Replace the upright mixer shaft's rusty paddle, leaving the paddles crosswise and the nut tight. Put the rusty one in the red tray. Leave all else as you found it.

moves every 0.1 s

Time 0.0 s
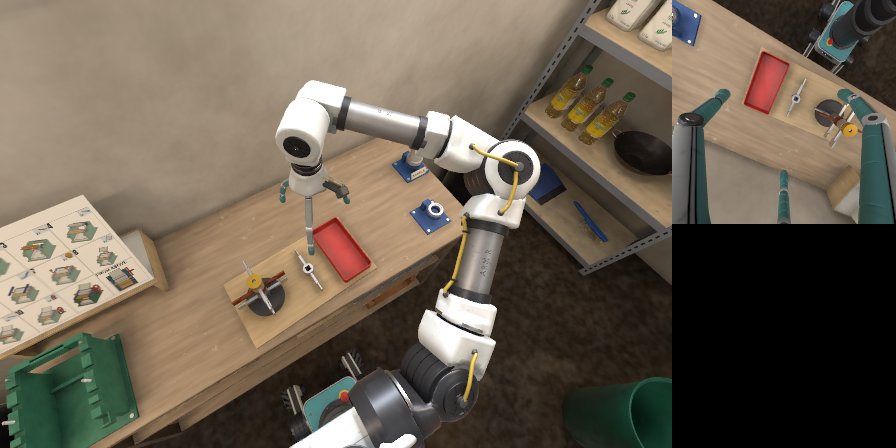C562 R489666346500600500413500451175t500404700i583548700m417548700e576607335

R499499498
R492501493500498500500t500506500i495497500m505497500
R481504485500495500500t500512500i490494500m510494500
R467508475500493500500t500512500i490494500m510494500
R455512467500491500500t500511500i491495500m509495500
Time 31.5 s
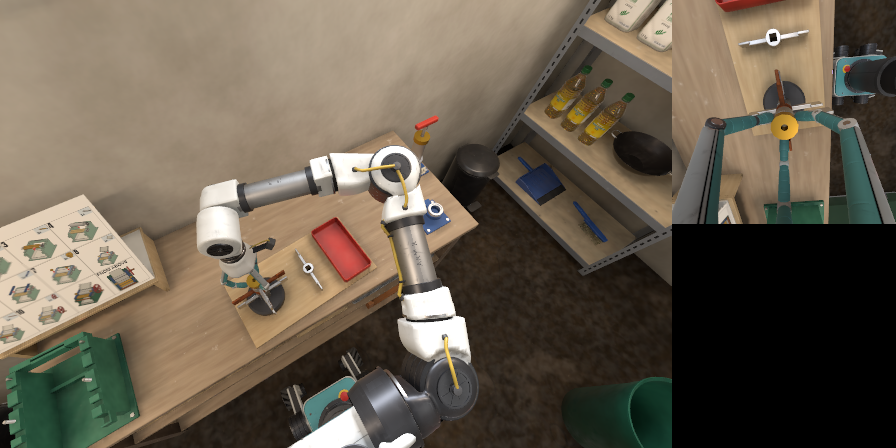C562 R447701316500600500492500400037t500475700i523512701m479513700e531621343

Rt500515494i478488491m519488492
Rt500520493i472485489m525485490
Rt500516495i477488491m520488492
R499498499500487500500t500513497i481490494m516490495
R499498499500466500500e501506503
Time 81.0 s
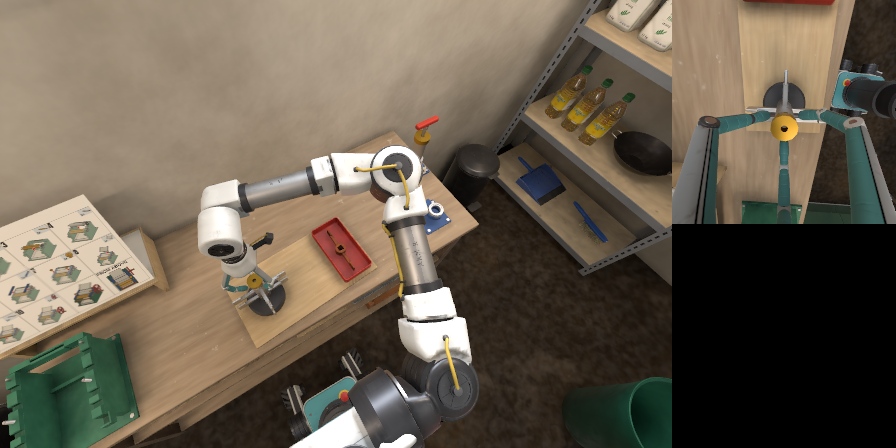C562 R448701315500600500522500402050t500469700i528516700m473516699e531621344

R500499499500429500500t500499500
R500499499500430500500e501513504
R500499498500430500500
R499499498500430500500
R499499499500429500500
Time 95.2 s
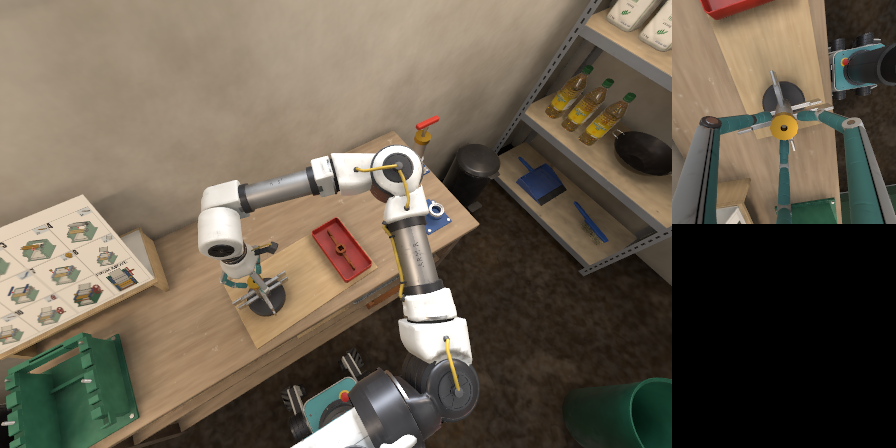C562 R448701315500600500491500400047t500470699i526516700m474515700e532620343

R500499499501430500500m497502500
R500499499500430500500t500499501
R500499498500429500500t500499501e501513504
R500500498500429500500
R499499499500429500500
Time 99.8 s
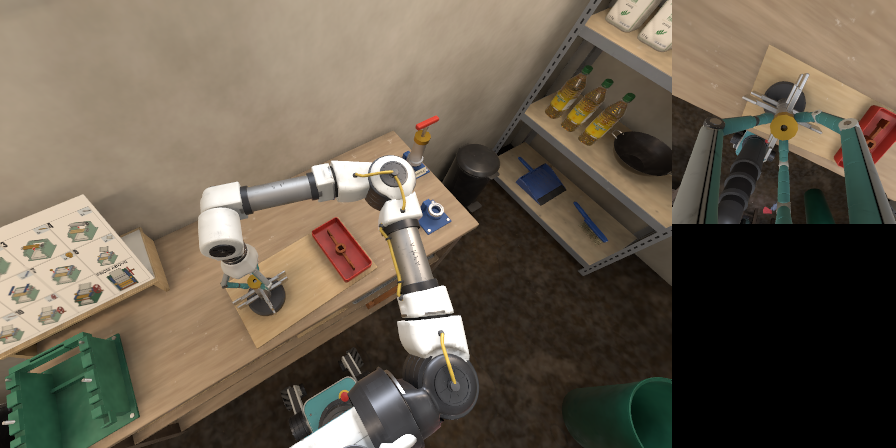C562 R448702315500600500591500541035t500476699i521512699m479512699e531631346

R500499499500571500500e502490498
R500499499500571500500
R500499499500571499500
R500499499500571499500
R500499499500571500500t500514496i482489494m517491494e501488497
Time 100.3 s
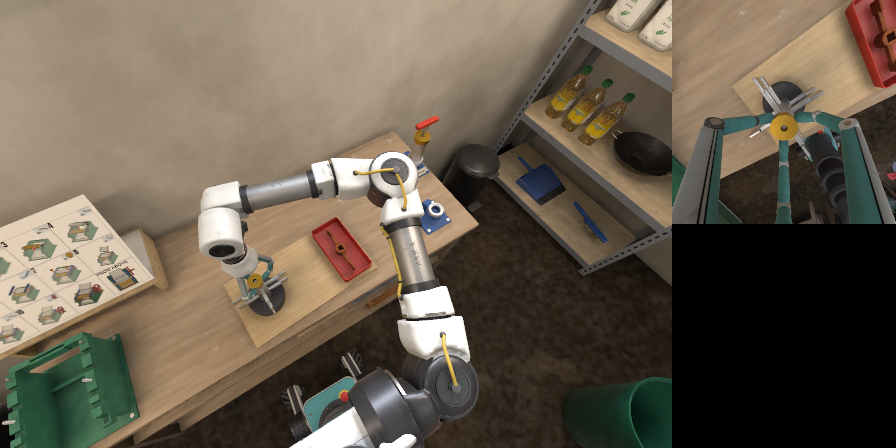C562 R448702315500600500588500452035t500476699i521512699m479512699e531627345

R500499499500571500500t500516495i480487492m520489493
R501499499500571500500t500518495i477486491m522487492
R500499499500571500500t500514496i482489493m517490494
R500499499500571499500t500516496i479487493m520488493e501486496
R500499499500571499500t500518495i477485491m523487492
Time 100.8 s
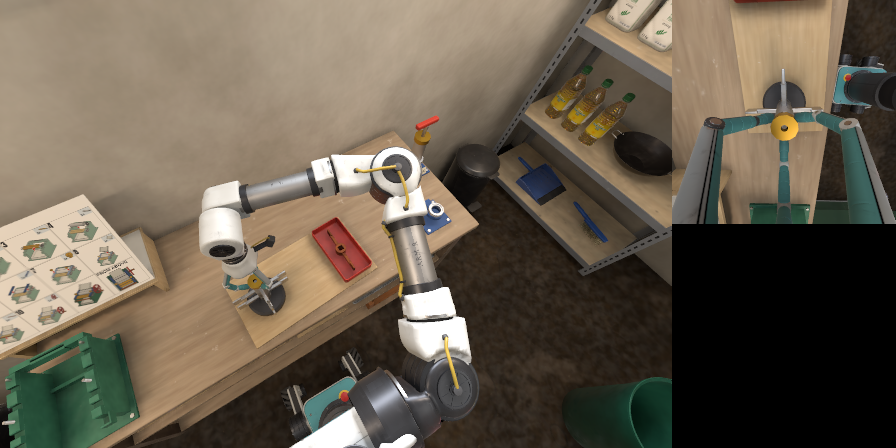C562 R448702315500600500494500400035t500477699i521512699m479512699e532622344

R500499499500571500500t500520494i474484490m525485491
R500499498500571500500
R500498498500559500500t500513496i481489493m517489494
R500498499500537500500
hold
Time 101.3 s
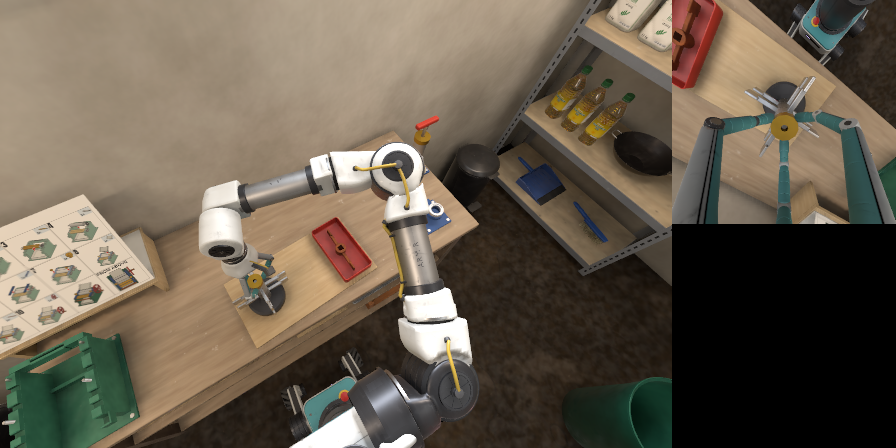C562 R448702315500600500421500439035t500477699i521513699m479512699e532616342

R500499499500506500500
hold
hold
Rt500514496i480488493m518488494
Rt500512497i484490495m515491495
R500498499501499500500t500504499i494497499m505497499
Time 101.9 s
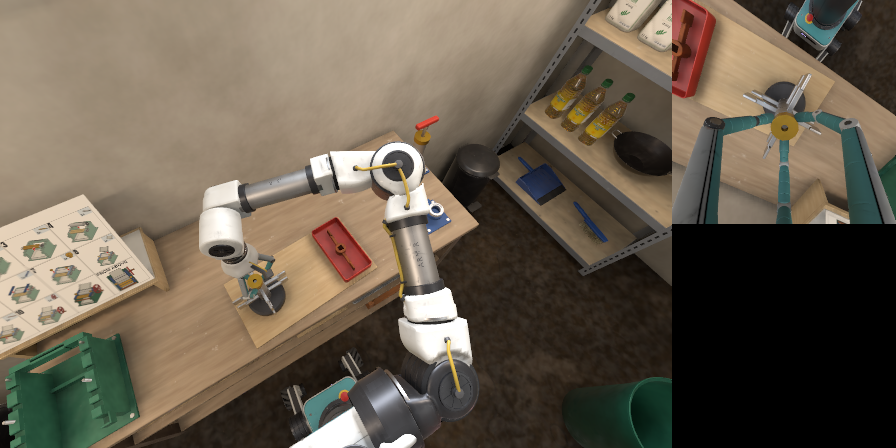C562 R448702315500600500416500446035t500477699i522513699m479513699e532616342

R500498499501495500500t500499500i501500500m499500500
R500499498500477500500t500498500i501500500m499500500
R499499498500456500500t500498500i501500500m499501500e500508503
R499499498500440500500t500498500i502501500m499501500
R499499498500434500500t500495500i505503500m496503500
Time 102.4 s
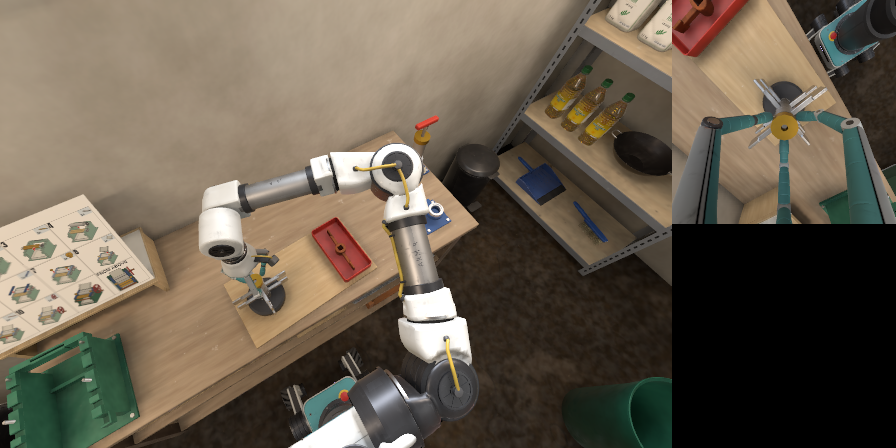C562 R447702315500600500444500417041t500474699i524514700m477514699e532618342

R500499498500432500500t500495501m496502500
R500499499500431500500
R500499499501431500500t500498500m498501500
R499499499501431500500
R499499498500431500500t500499500e499511503
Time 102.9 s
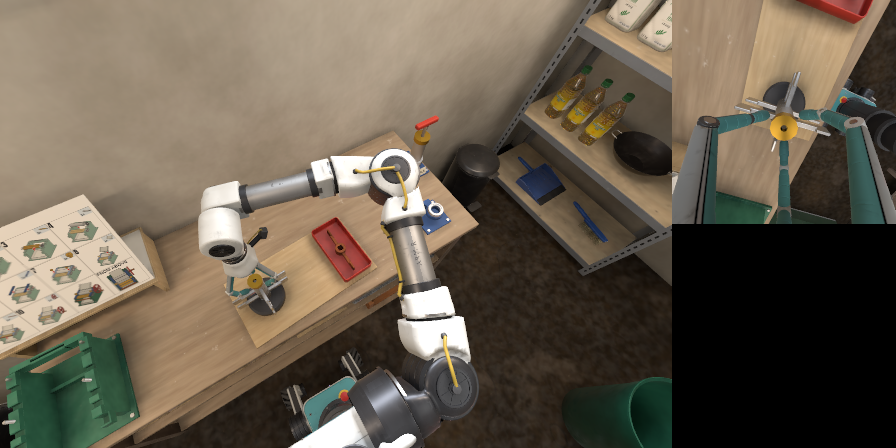C562 R448702316500600500547500412052t500468699i528517700m472516700e531625345

R500500499500431500500
R500499499500431500500
R500499499500431500500
R499499498500431500500
R500499498500431500500
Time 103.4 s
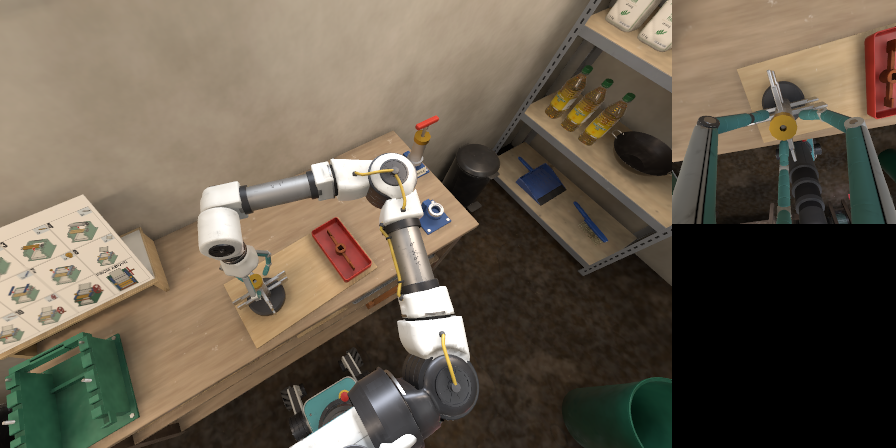C562 R448702315500600500600500492052t500467700i528517700m472516700e531629346

R499499499500431501500e500510502
R500499499500431500500
R500499499500431500500
R499499498500431500500
R499500498500431500500
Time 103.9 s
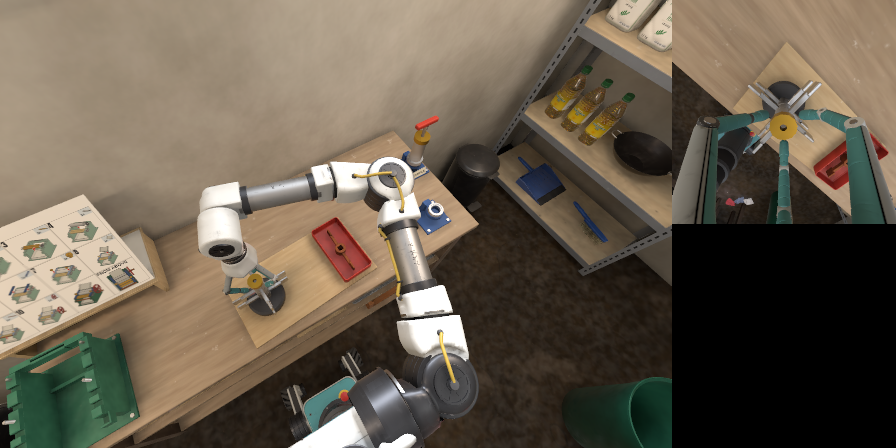C562 R448702315500600500560500580052t500467700i528517700m472516700e530633346

R500499498500431500500e501508502
R500499499500431500500
R500499499500431500500
R499499499500431500500
R499499498500431500500
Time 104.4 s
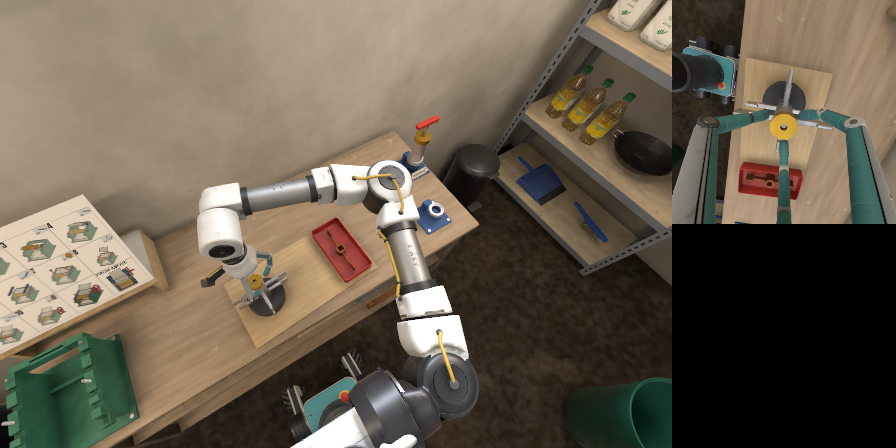C562 R448702315500600500465500594052t500467700i528517700m472516700e530636347

R499499498500431500500e501506501
R500499498500435500500t500503500i497498500m502498500
R500499499500452500500t500509500i492495500m507496500
R500499499500472500500t500512500i489493500m510494500
R500499499500488500500t500512500i489493500m511494500
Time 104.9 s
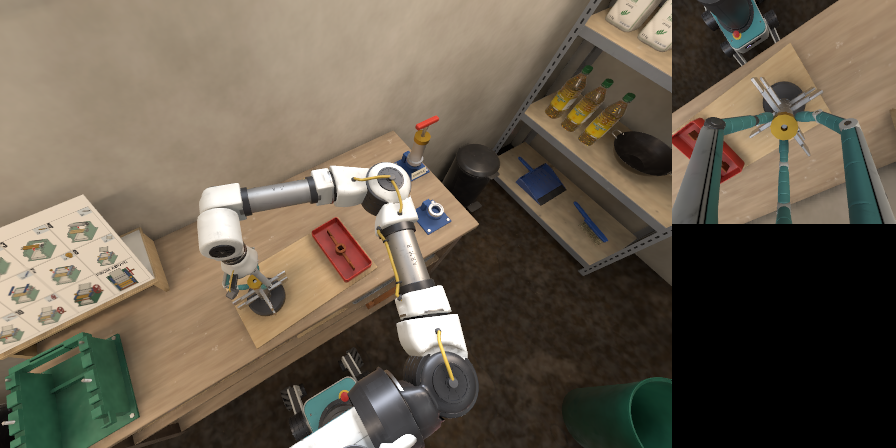C562 R448702315500600500412500548038t500475700i522513701m478512700e530639347

Rt500505498i493495497m506497498
Rt500517494i478486491m521489492
Rt500528489i465478483m535481484
Rt500529489i464478483m535481484
Rt500522493i472482488m527485489
R499498499500511500500t500521493
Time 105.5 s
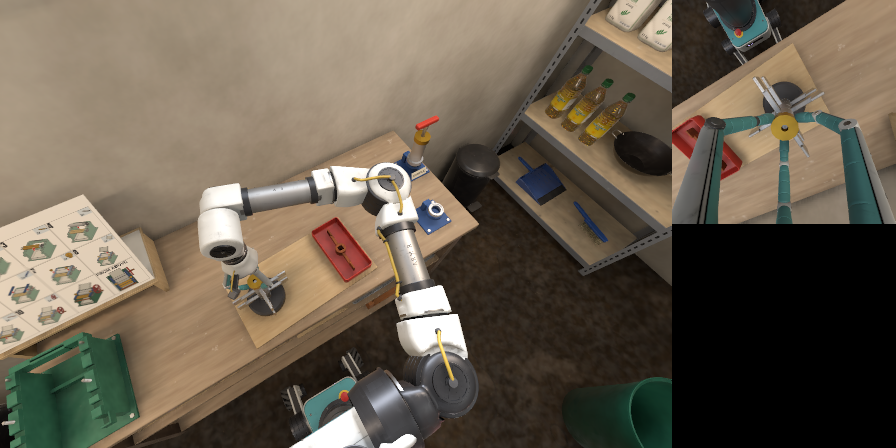C562 R448702315500600500411500546034t500477699i521513700m480512699e530639347

R499498499500532500500
R499499499500551500500i471482488m526484489
R499499499500562500500
R499499499500565500500e502492499
R500499499500566499500
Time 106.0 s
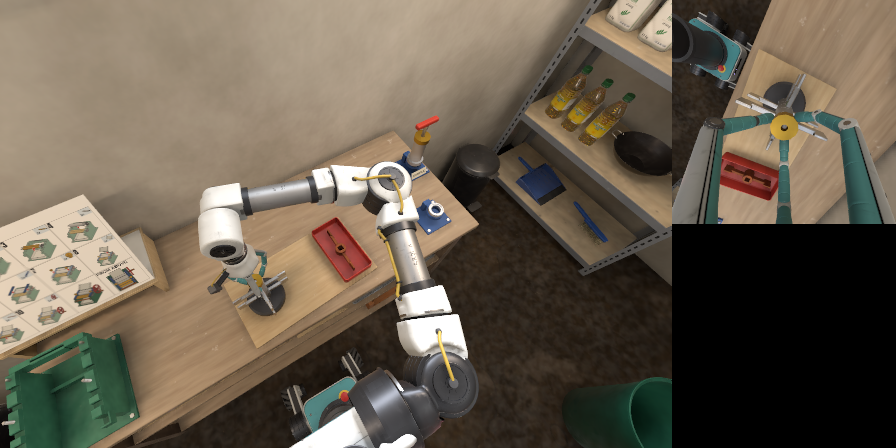C562 R448702315500600500458500591035t500476699i521512700m480512699e530637347

R500498499500567499500t500524492i469482487m528484488
R500499499500567500500t500527490i465480484m531481486
R500499499500567500500t500525492i467482486m529482488
R500498499500567500500t500527491i466480485m531481486e503491499
R500498499500567500500t500530489i462478482m535480484
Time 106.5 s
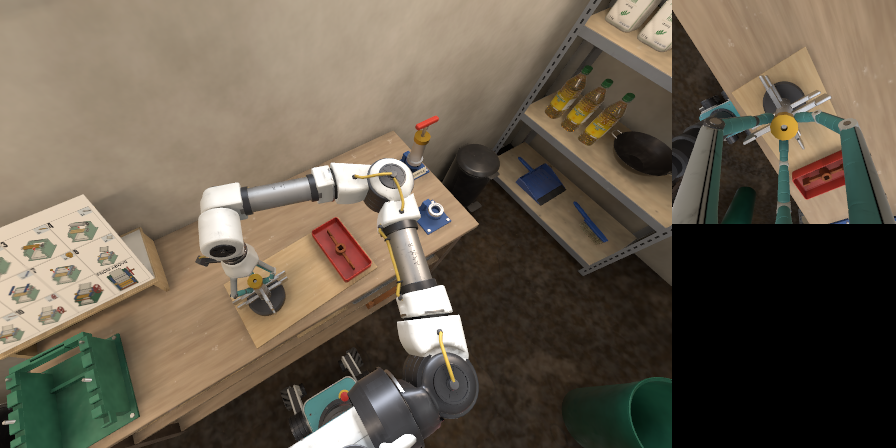C562 R448703315500600500551501586034t500477699i521512699m479512699e531634347

R500498499500567499500t500531488i461477480m537479482
R500498499500567500500i461477481
R500498499500567500500t500531489
R500498499500567500500
R500498499500567500500e502490498
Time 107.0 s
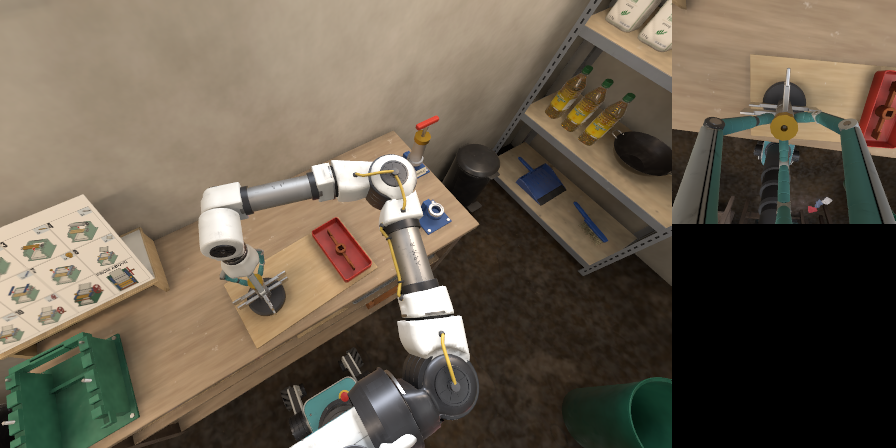C562 R448703315500600500600500507034t500477699i520512699m479512699e531630346

R500498499500559499500
R500498499500544500500
R500498499500530500500
R501498499500522500500t500527491i465478484m534480485
R500498499500519500500t500521493i472482488m526484489
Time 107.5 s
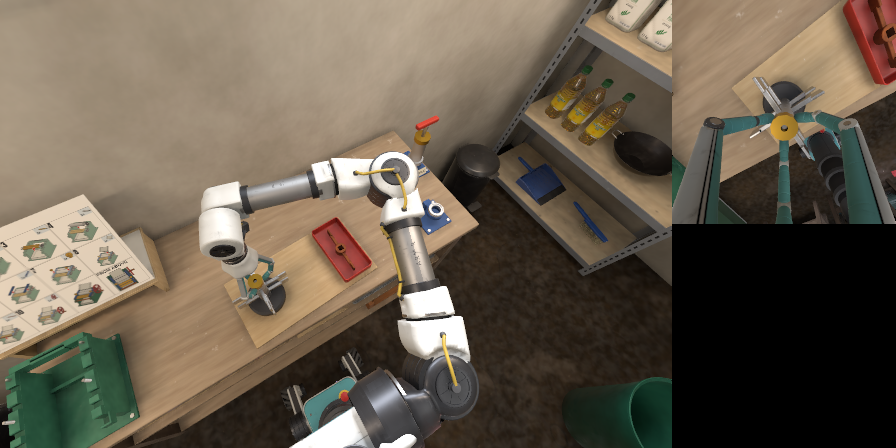C562 R448703315500600500585500447034t500477699i521512699m480512699e532628345

R500498499500518500500t500524492i469481486m530482487
R500498499500518500500t500528491i464479484m534480485
R500498498501518500500t500531489i461477481m537478482
R500498498501518500500
R500498498500517500500
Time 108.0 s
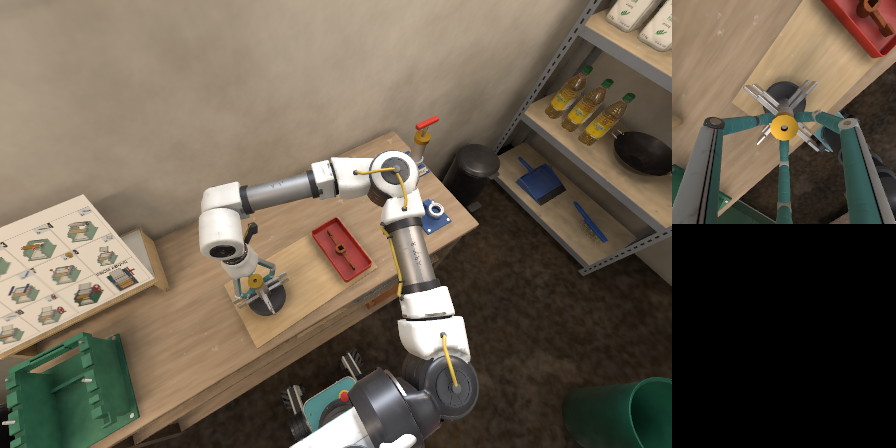C562 R448703315500600500568500427034t500477698i521512699m480512699e532626345

R500498499500517500500t500530489m537477482
R500498499500518500500
R500498499500516500500
R500498499500513500500
R500498499500509500500
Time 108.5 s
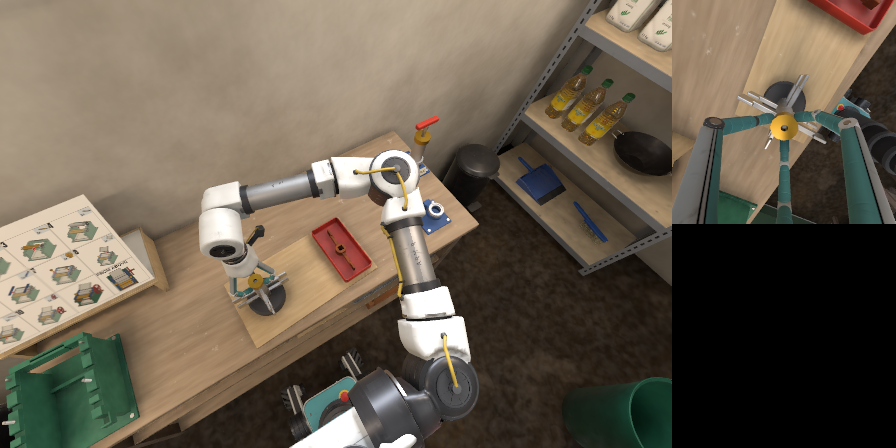C562 R448703315500600500549500413034t500477698i521511699m480512699e532626345

R500498498500507500500
R500498498501506500500
R500498498501506500500i460479481m536476482
R500498499500506500500e502495499
R500498499500507500500
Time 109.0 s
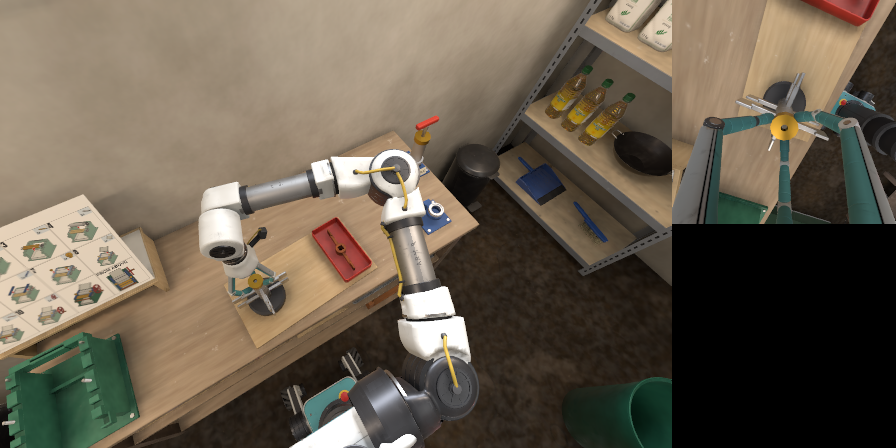C562 R448703315500600500542500409034t500477698i521511699m480512699e532625344

R500498499500507500500
R500498498500507500500
R500498498500506500500i459479481m535475482
R500498498500506500500
R500498498500506500500
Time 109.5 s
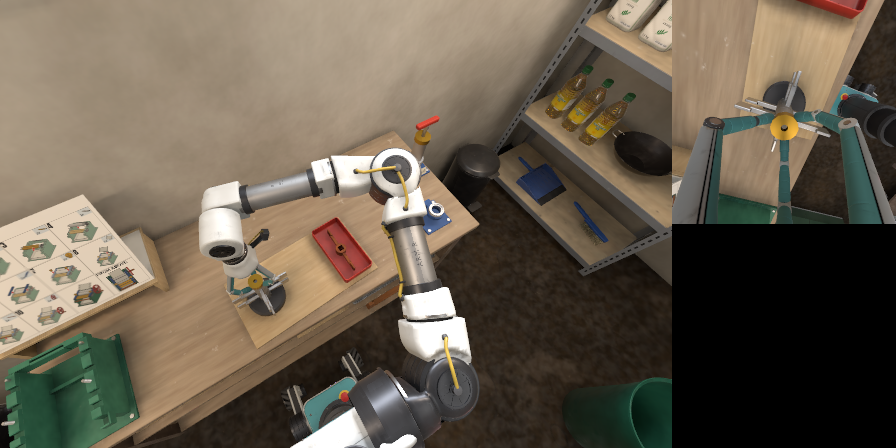C562 R448702315500600500533500406034t500477698i521511699m480512699e532623344

R500499498500499500500
hold
hold
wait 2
Rt500524492i467483486m529480487
R500499498500500500500t500509497i487493496m512492496
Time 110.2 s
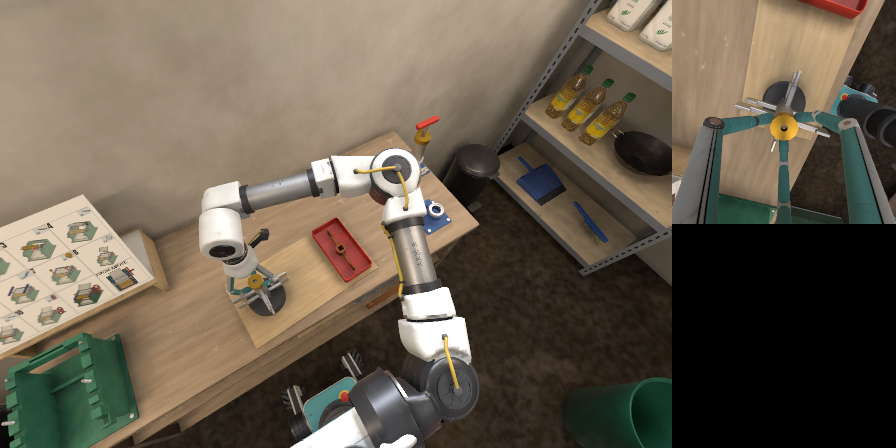C562 R448702315500600499535500406035t500476698i521512699m479511699e532624344

Rt500499500i501500500m499500500
R499498499500501500500t500499500i501501500m499501500
R499492499t500499500i501501500m499501500
R500485499t500499500i501501500m499501500
R502474497t500496500i504503500m495503500
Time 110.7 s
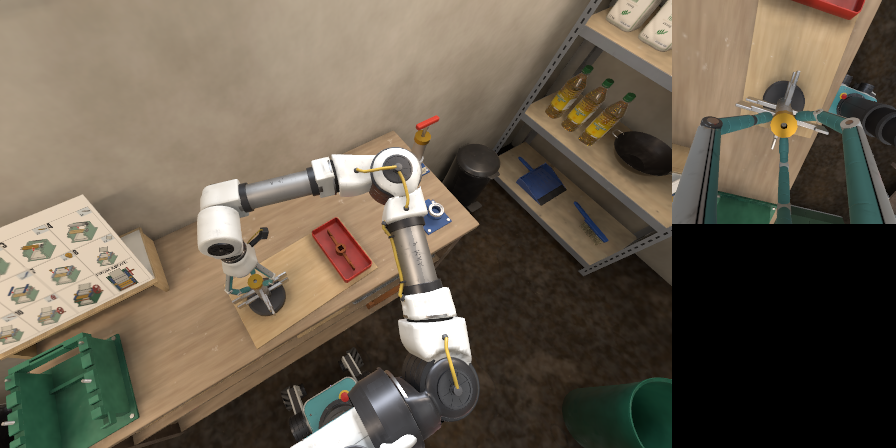C562 R448700315500600499534499406041t500473699i524513700m477513699e532623344

R505466495i503502500m497502500
R515462489t500492500i507504500m493504500
R526463482t500488501i510506500m490506500
R538468475t500484501i513508500m486508500
R544473471t500485500i513508500m486508500
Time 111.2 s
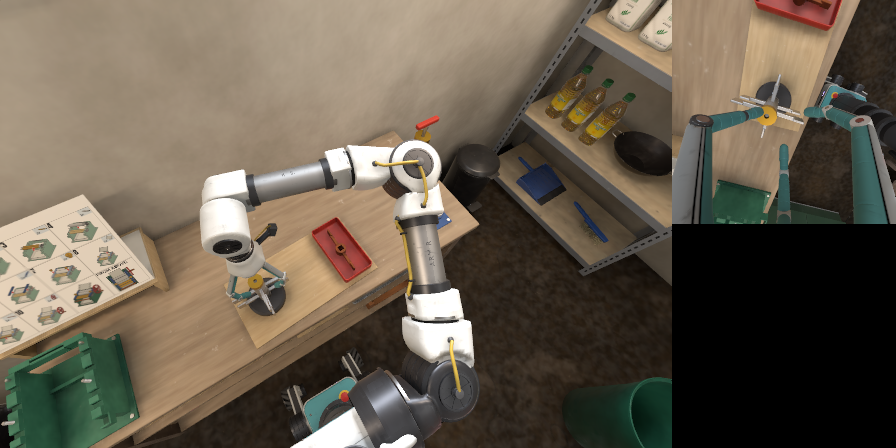C562 R457686309499600500534500406076t500455700i538522700m462522699e538616343

R547480469t500491500m491505500
R545484470e533489496
R539489473
R530492479
R518495486
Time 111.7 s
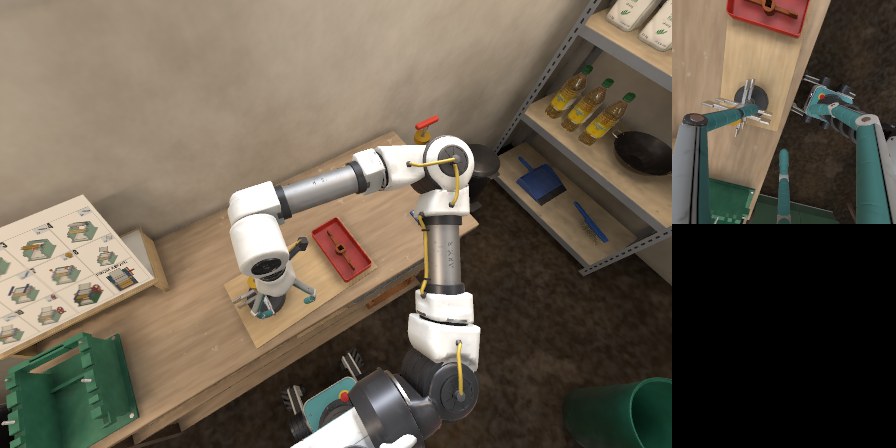C562 R474680299499600500534500406089t500449700i544526700m456525699e551611341

hold
hold
hold
hold
hold
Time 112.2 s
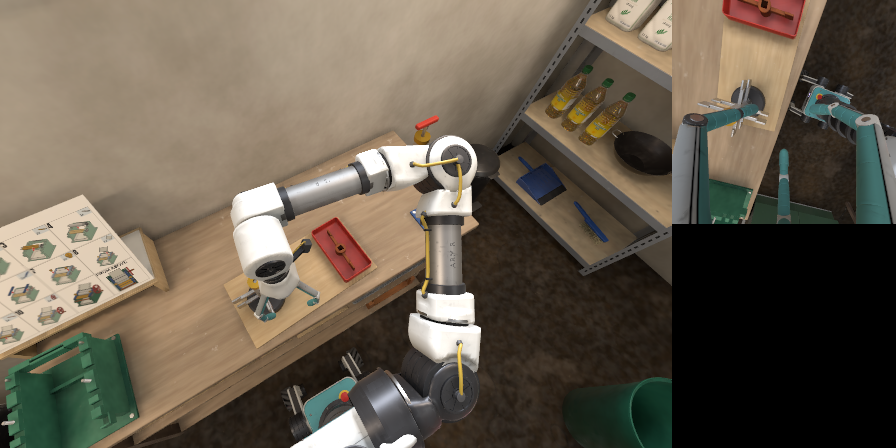C562 R475680298500600499534500406089t500449700i544526700m456525699e552611341

hold
hold
hold
hold
hold
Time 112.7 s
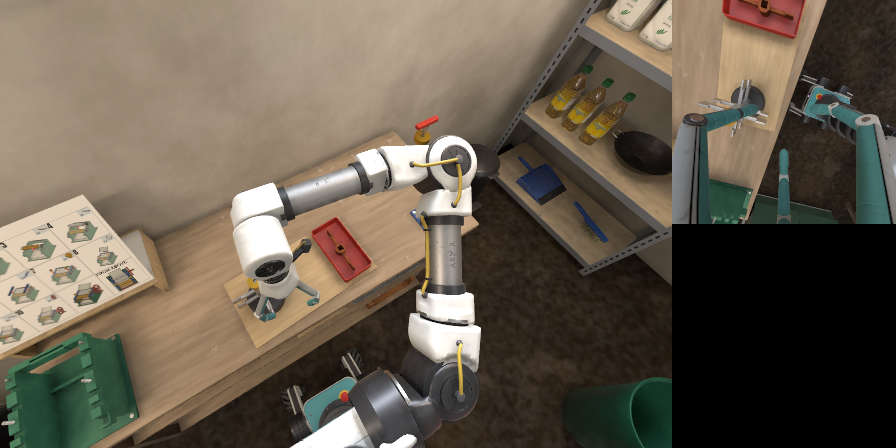C562 R475680298500600499534499406089t500449700i544526700m456525699e552611341

done
